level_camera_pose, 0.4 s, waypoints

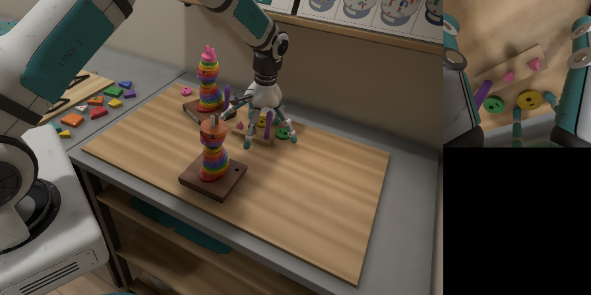R 125 541 734, -1 100 -2, 37 2 93, 150, tips 0 -119 127, 111 -36 130, 38 53 146, -38 53 147, -109 -36 131. Base. Camera 570, 2 65 76, 100 -3 0
R531635433499600498537502593150t500500500i500500500m500500500r500500500l500500500 B500500500

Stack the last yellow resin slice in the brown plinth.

R531636433499600498537502593137t500501500m493490500r508491500l498499498
